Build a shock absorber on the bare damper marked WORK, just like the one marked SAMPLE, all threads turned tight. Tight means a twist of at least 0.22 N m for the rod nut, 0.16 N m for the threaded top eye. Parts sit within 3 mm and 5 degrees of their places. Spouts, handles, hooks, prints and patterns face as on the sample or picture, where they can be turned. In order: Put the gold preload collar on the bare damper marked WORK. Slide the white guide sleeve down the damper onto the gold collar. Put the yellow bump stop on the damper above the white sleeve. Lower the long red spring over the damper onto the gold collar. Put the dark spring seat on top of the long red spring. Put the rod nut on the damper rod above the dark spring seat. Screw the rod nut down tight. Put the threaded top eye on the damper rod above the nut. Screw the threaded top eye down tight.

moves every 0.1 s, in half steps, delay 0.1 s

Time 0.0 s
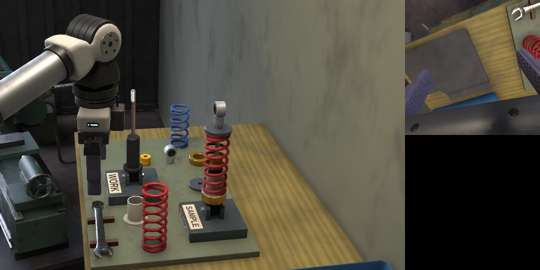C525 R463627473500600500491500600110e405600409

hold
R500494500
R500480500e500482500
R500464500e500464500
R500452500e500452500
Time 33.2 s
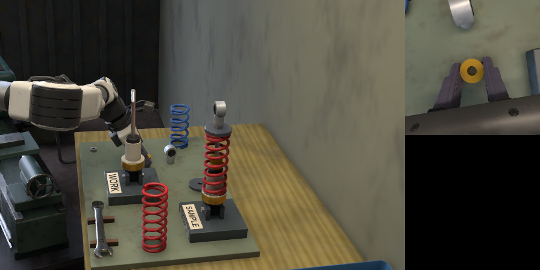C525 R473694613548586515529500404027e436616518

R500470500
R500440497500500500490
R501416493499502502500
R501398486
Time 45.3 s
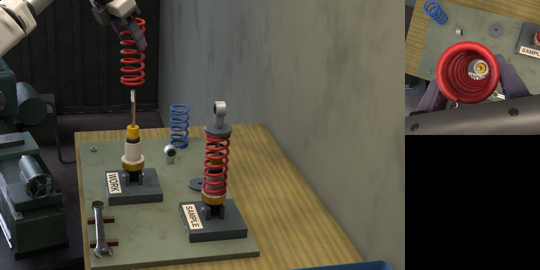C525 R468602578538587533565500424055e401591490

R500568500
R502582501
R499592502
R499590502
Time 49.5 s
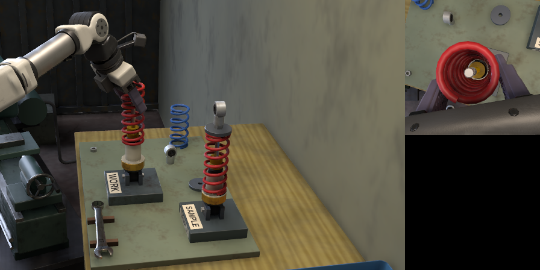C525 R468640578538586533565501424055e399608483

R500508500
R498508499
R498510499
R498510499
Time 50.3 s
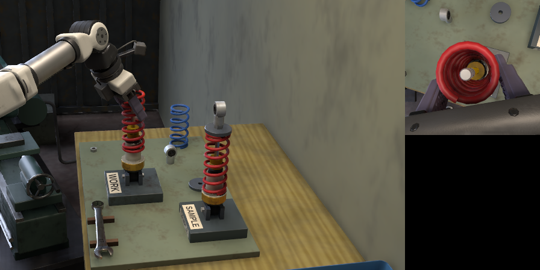C525 R468645578538587532565500424055e399610483

R498510499
R498510499
R500510500
R500508500
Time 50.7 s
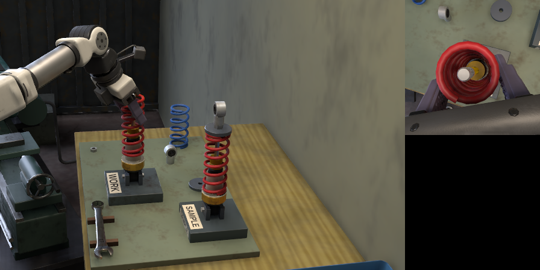C525 R468647578538587532565500424055e399611483

R500508500
R498510499
R498510499
R500508500
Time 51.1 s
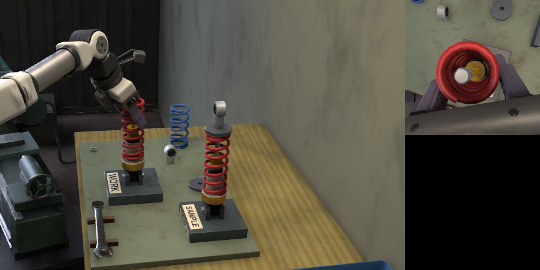C525 R468650578538587532565500424055e399613482

R500504500
R500504500
hold
hold
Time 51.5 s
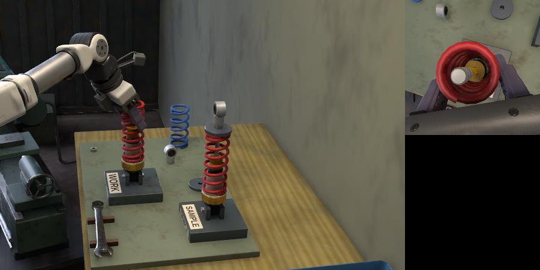C525 R468651578538586532565500424055e398613482

R500498500
hold
hold
hold
R500500500500500500520
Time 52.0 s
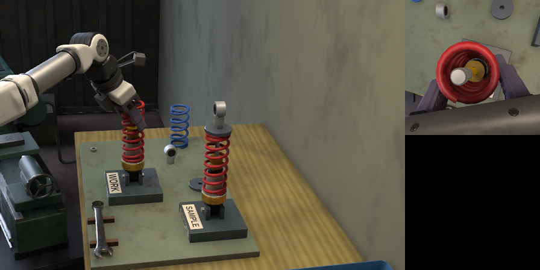C525 R468651578538587532565500424055e399613482

hold
hold
hold
hold
hold
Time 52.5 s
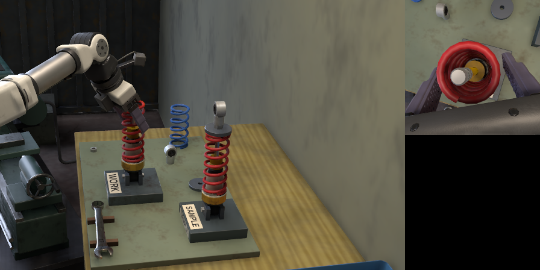C525 R468651578538587532565500424075e399613482

R502496501
R505484506499498502500
R515464514499496502500
R532442525499494502500
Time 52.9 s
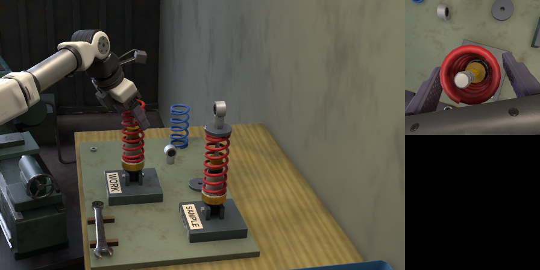C525 R469649579537587532566500425075e399612483

R552436528499488502500
R576452523499478502500
R590484515500472500500
R595518508500474500500
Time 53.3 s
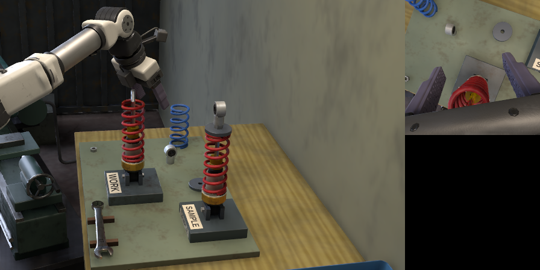C525 R481638584533588536574500433075e409607490

R590546505500478500500
R582568503499482502500
R570584501499488502500
R558592500497492500500
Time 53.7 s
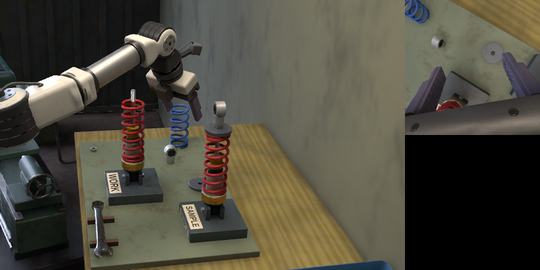C525 R498648585526588540583501445075e420614497

R548598500498494499500
R539600502
R530602501501498498500
R519598502502498497500
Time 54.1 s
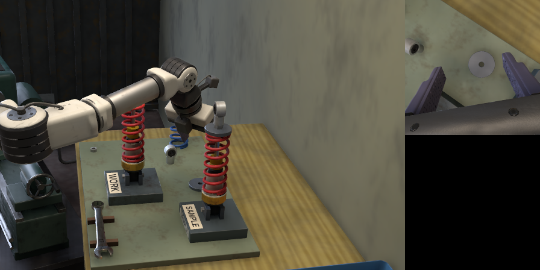C525 R508668585524588540585500448075e425625502

R510586500505500497500
R504560498
R501534498
R500514500501500498500
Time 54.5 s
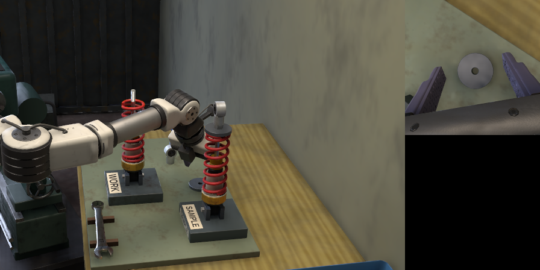C525 R510683585525587542586500448075e425635502

hold
R500500500
hold
R499504502
R498514499
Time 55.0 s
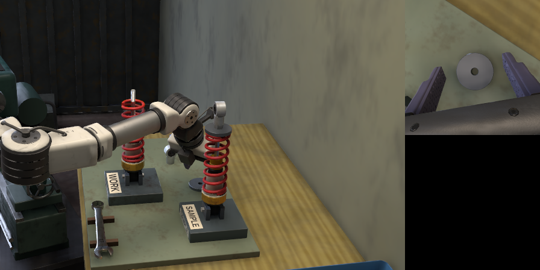C525 R510684585526587543586500448075e425636502

R498528499
R498538499
R497540500500500500490
R498530499
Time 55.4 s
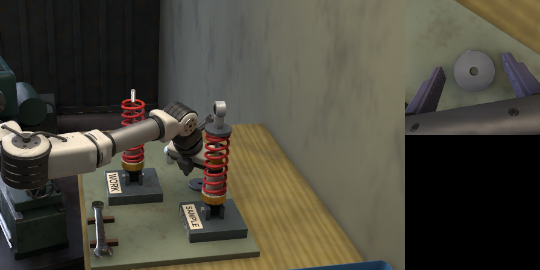C525 R510690585526587543586500448075e424638502

R498520499
R498508499
hold
hold
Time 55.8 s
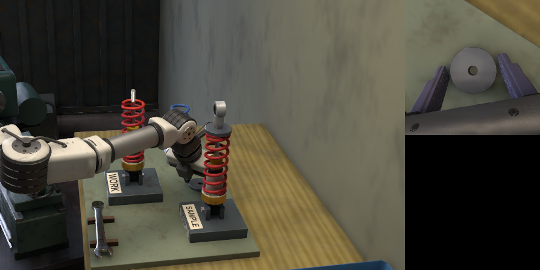C525 R509694585526587543586500448065e424641502

R500500500500500500484
hold
hold
hold
R500492500
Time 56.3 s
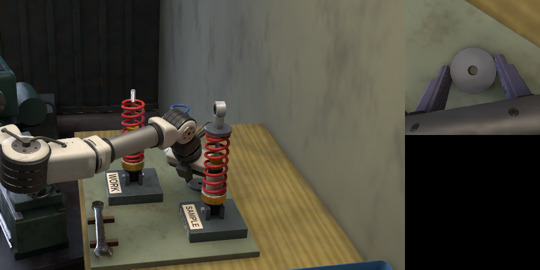C525 R509694585526587543586500448057e424641502

R500474500500502500490
R498446499
R494416498501504498500e497466490
R488396499501504498500
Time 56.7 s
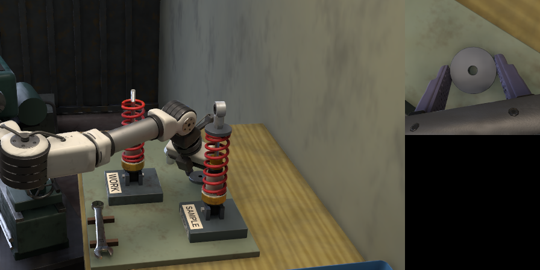C525 R509687585526587542585500447057e424638501

R481386498501504498500
R474386498500504500500
R467388494502506501500
R461392492502506501500
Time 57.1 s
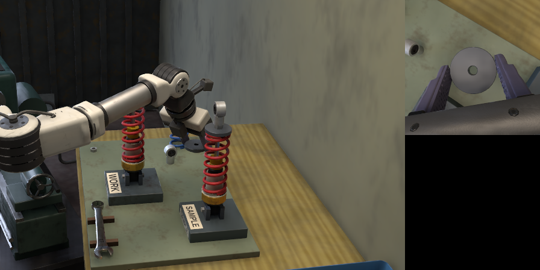C525 R505663585529586542583499444057e422627499

R451396492500506500500
R442400493499506502500
R436404491499506502500
R432406490499506502500
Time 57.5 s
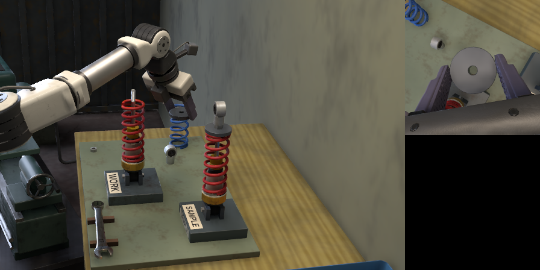C525 R494642583530586541580500441057e417615494

R426412488498506503500
R421422487498508503500
R414442486499510502500
R420468486499512502500
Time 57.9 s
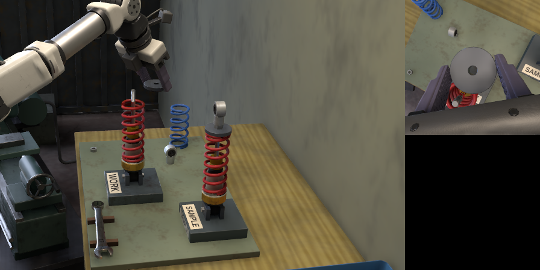C525 R478625580531587538577500436057e409604490

R443496489500510500500
R469512494503506500500
R488512499
hold
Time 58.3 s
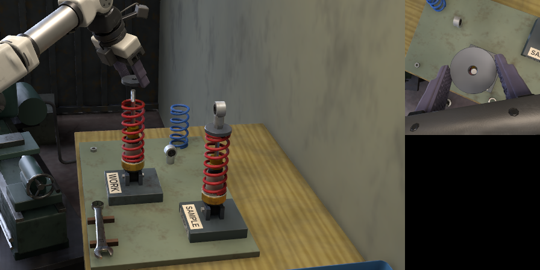C525 R468624578534587536573500432057e400602486

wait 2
R500502500
R498508499
R498510499
R498510499
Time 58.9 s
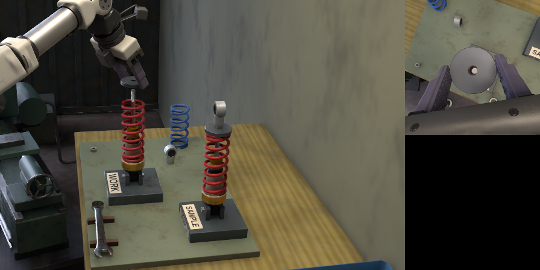C525 R468625578534587537573500432057e400603485

R500510500
R500512500
R500512500
R500512500
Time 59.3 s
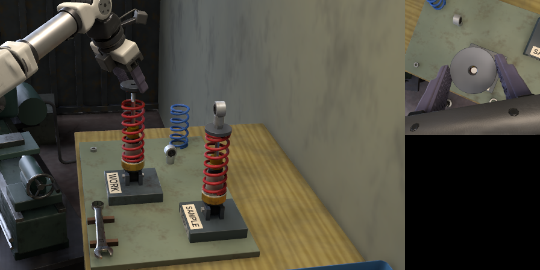C525 R468627578534587537573500432057e399604485

R500510500
R500510500
R500510500
R500510500
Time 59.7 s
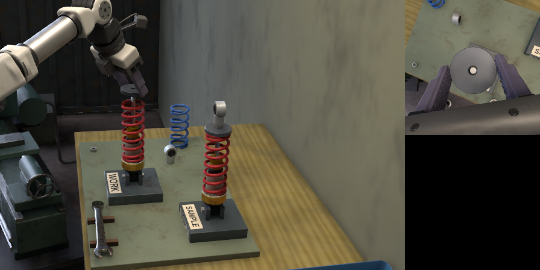C525 R468630578534587537573500432057e399605484

R500510500
R500512500
R500512500
R500510500
